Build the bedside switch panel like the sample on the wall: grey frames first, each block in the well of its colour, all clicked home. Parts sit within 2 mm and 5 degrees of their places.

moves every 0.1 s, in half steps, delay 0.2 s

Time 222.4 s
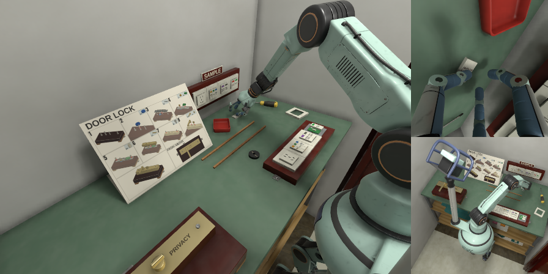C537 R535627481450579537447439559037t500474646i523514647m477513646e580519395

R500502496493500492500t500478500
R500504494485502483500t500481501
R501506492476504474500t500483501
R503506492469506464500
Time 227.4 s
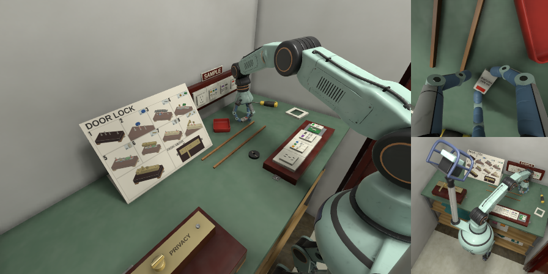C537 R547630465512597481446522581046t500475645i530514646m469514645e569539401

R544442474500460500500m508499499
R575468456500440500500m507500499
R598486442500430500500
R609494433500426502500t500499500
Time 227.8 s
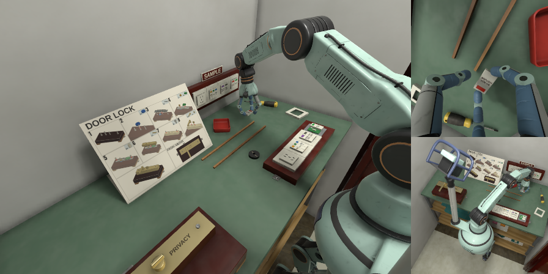C537 R554619461516598485430522568047t500474645i530514646m469514646e571527397

R615498431500422502500
R617500431500422500500
R617500431498424498500
R619500429498422498500
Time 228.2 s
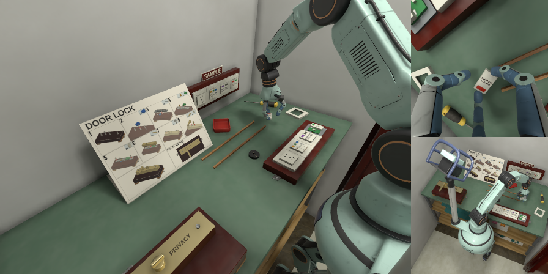C537 R578618447519598496404520519047t500473645i530514646m469515646e580504385

R619500429498422500500
R613500433498424500500
R600500442498428500500
R577500456498438498500
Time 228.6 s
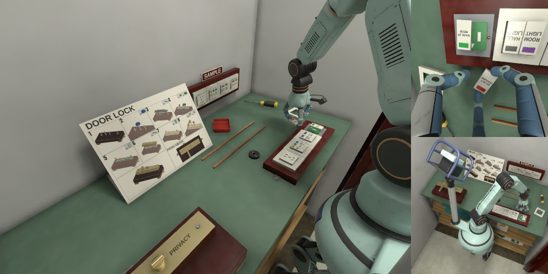C537 R604618432518598507409519463047t500473645i530514646m469515646e591491374

R544500474498460498500
R519502488498482498500i494500499
hold
R500502500500498500500
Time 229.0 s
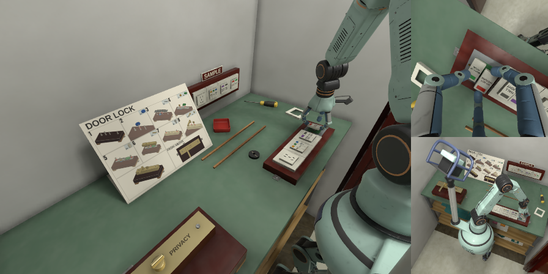C537 R618618424514598512429518432048t500473645i530514646m469515646e599486367

hold
hold
hold
hold
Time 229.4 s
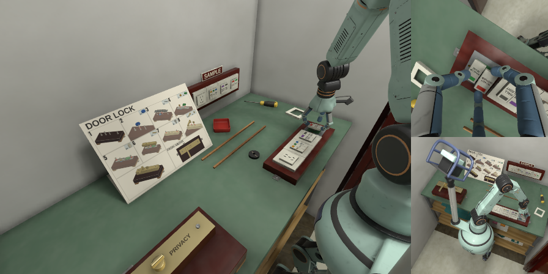C537 R618618424514598512430518431048t500473645i531514646m469515646e600486367

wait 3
R500502498500502500500
R498506498
R498510500500502498500
R500510500
R502508502500500500500
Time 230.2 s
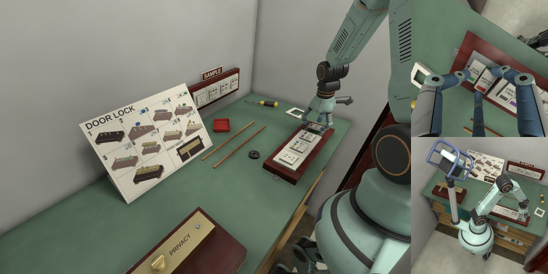C537 R618619424514598512430518431048t500473645i531514646m469515646e600486368

R502506502
R502508502
R500508500
Ri493499498
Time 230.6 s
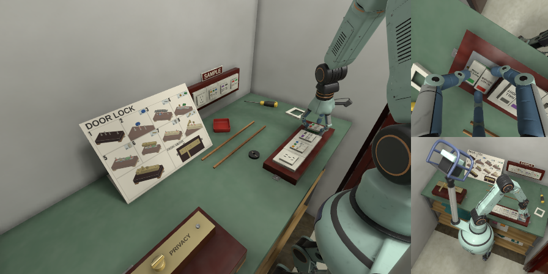C537 R618620424514598512430519431048t500473645i531514646m469515646e600487369

R500502500
hold
hold
R502502502
Rt500497501i495501499m504501499
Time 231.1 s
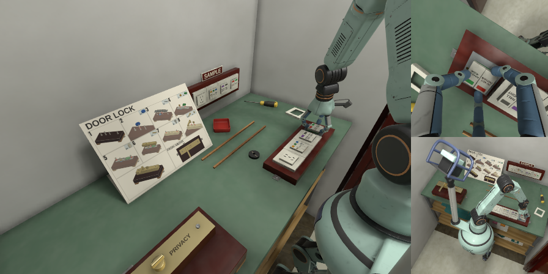C537 R618621424514598512430519431048t500473645i531514646m469515646e600487370

R502502504t500491502i500503500m499503500
Rt500488502i503505501m497505501
R502500502i503504501m496505501
R502496502i503504500
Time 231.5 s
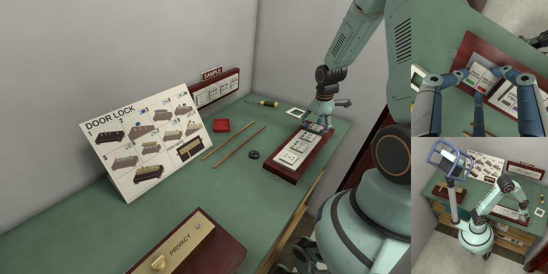C537 R618622425514598512430519431054t500467646i532517646m468516646e600488370

R500490500i501501500
R498484500
R494484506m500499500
R487486515502500498500
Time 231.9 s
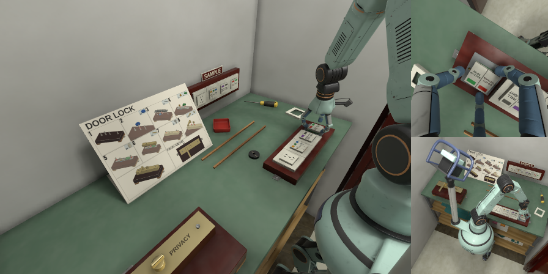C537 R619620425514598512430519431064t500460647i535520647m465520647e600487370

R476494528506500498500
R471502536506500498500
R480516526504500498500
R493526509
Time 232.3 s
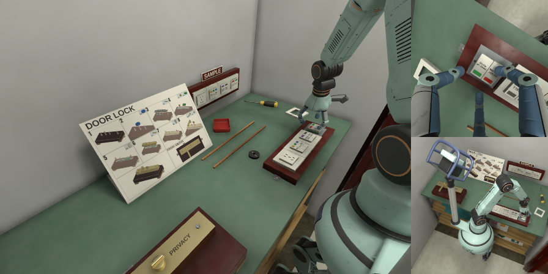C537 R615618429516598515430521432064t500460647i535520647m465520647e598487369

R498528502
R500530504
R502528506i498504504
Ri499505505
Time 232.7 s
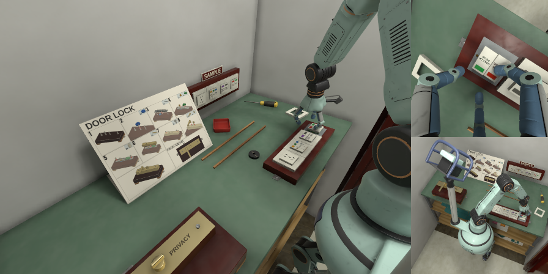C537 R613620431517598514430522432063t500460647i536516643m465520647e597489372

Ri499506506
hold
R503522508i499507507
R505514508i499508508
R505504508t500494500i505512507m495503500
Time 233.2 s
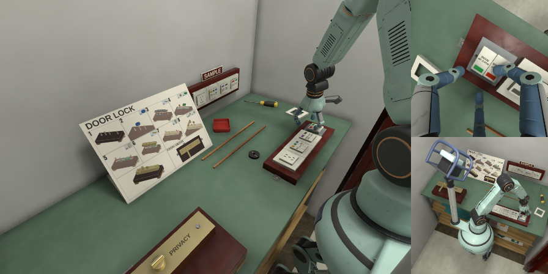C537 R613620430518598512430521432063t500460647i536515643m465520647e597489373

R503496508t500482500i518521504m485509500
R501492508t500479500i525524500m482511500
R493494517502502504500i527524497
R485498533498504506500i523519494
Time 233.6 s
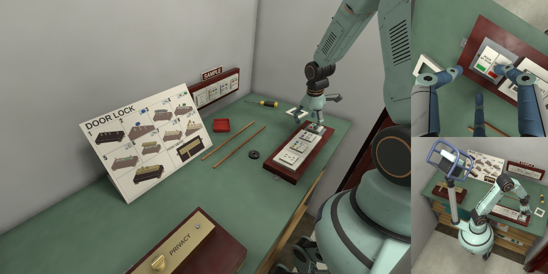C537 R613619432517598514430522432074t500453647i537520649m460523647e597488371

R476500556497506508500i504500497
R473500570497508508500i494490500
R480500574494508506500i491489501
R488500573494506506500
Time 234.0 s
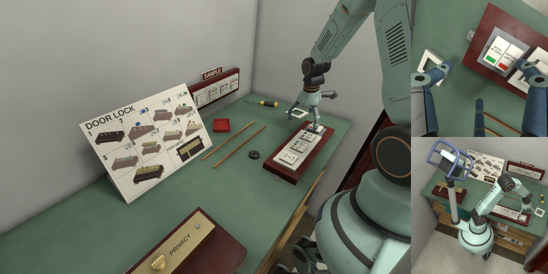C537 R610618439514598512428518433117t500438647i563543646m447531647e597491375

R502502572495506508500i497497500
R516502573495508508500
R530500570495508508500i499499500
R541502565497506508500
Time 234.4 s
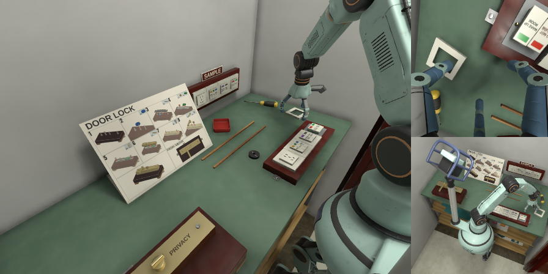C537 R607618455509599506423511437108t500438647i555532647m447531647e597500385

R547510561497506508500
R546522555494506506500
R535542539496506504500
R520552521498504504500
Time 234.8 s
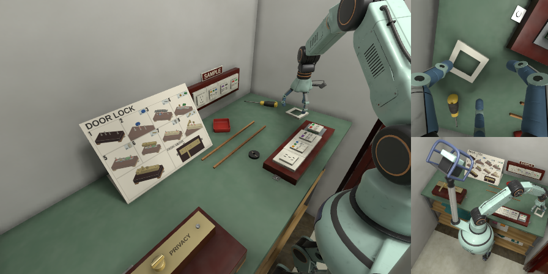C537 R614618469503600502420504441108t500438647i554531647m447531647e604512394

R509536507
hold
hold
hold
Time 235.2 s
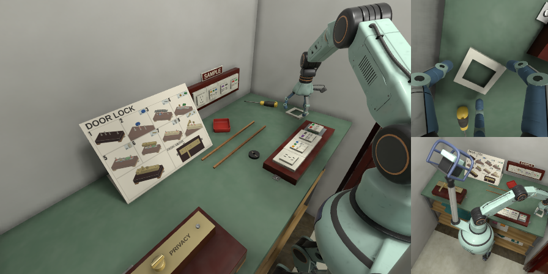C537 R620627475500600499418499443108t500438647i554531647m447531647e608522401

hold
hold
hold
R498504498
R494510498
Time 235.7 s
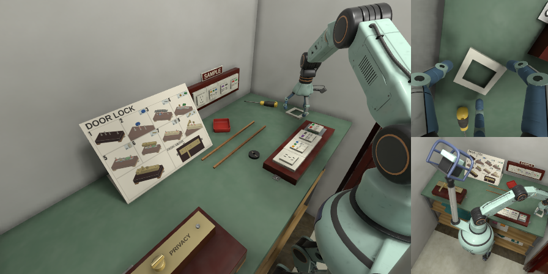C537 R619627475500600500418500443108t500438647i554531647m447531647e608522401

R494522498
R498528498500502500500t500505500i495497500m504498500
R500522500t500511500i490494500m510495500
R500514500t500511500i490494500m510494500
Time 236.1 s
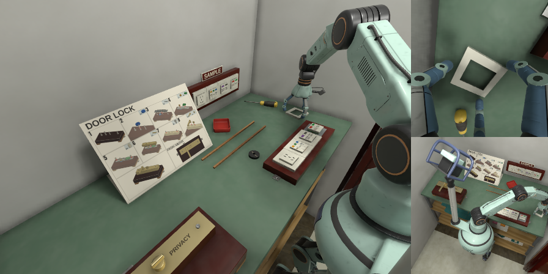C537 R618630475500600499418500443108t500438647i554531647m447531647e607523401

Ri500501500m499500500
Rt500496500i496498500m503498500
R500504500t500501500i490495500m509495500
Rt500505500i485491499m515492499
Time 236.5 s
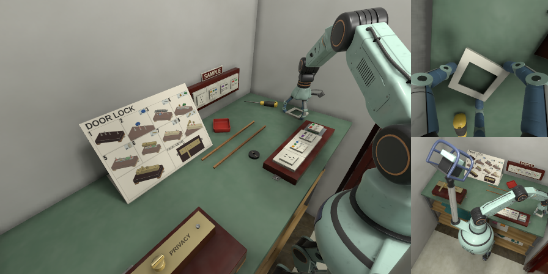C537 R618632475500600500417500444096t500446647i550529646m450528647e608525402

Rt500507500
hold
Ri486494500
hold
R502502500
R502494500
R502480500
R500452496
R499432486500498500500
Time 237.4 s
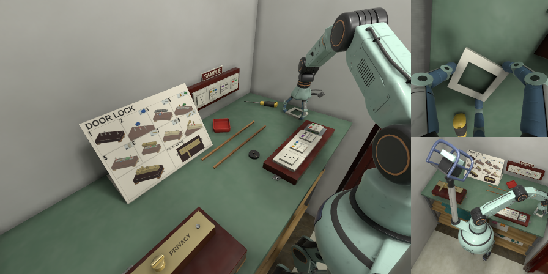C537 R618632475500600499417500444094t500445647i548526647m451526646e608525402

R499438458500494500500
R500458428500492500500m515495500
R498478400498490500500
R497492382498490500500
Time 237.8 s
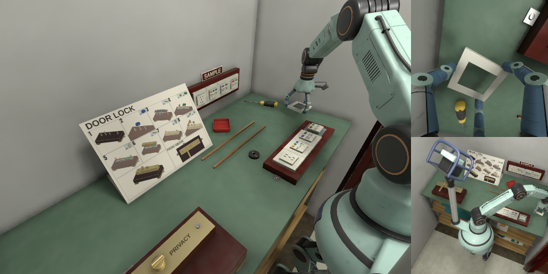C537 R618620470500600500418500442094t500445647i548526647m451526646e607514396

R498500376498490500500
R499500378498490500500
R499500388498490500500
R498504402498490498500
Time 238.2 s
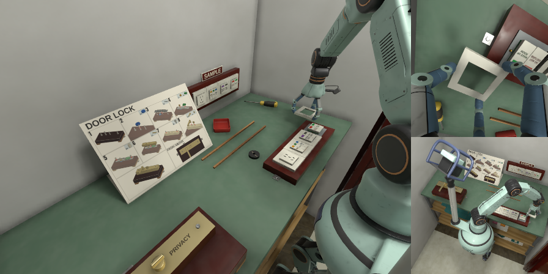C537 R618618446500600500423500436094t500445647i548526647m451527647e605498382

R499514434496492498500i485495499
R499520464
R499516488498498500500
hold
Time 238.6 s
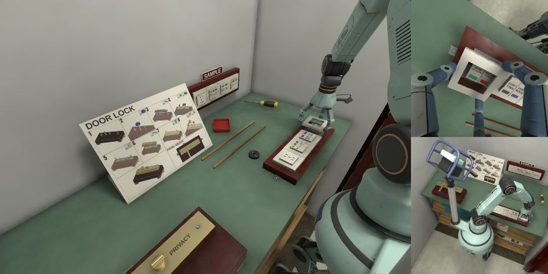C537 R618619425501600499428500431094t500445647i548526647m451527647e604489373

R500500500
hold
hold
hold
hold
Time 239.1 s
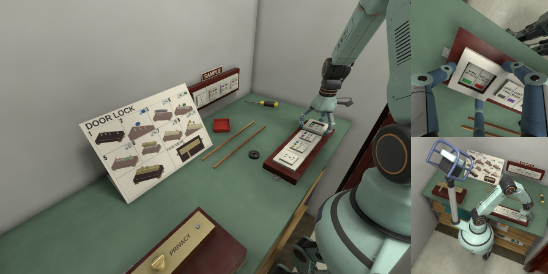C537 R618621424501600499428500430094t500445647i548526647m451527647e604490373

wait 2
R498502500
R496504500
R498506500
R500508500
R500510500i485496499m515495499
R500512500
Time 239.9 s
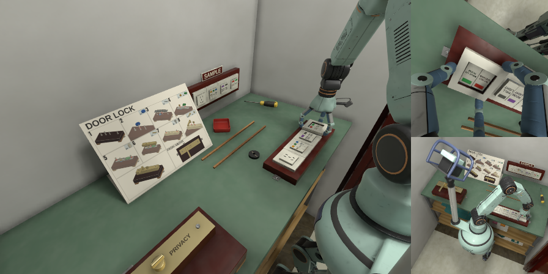C537 R617622424501600499428500430094t500445647i548526647m451527647e604490374

R500512500
R500510500
hold
hold
